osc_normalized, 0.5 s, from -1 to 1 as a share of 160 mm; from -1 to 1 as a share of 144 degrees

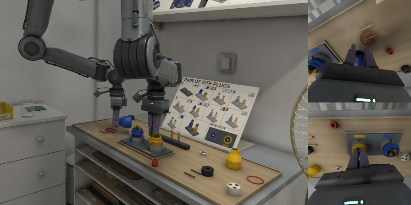R 258 -113 101, 0 0 -100, -17 99 0, 9. L 275 159 64, 0 0 -100, 56 83 0, 26. Base. Camera -390 -792 398, 67 71 -20, 73 -68 6

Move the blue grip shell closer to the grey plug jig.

[-0.003, -0.001, -0.054, -0.001, 0.000, 0.000, 0.50, -0.315, -0.161, -0.161, 0.000, 0.000, 0.000, 1.00, 0.000, 0.000, 0.000]
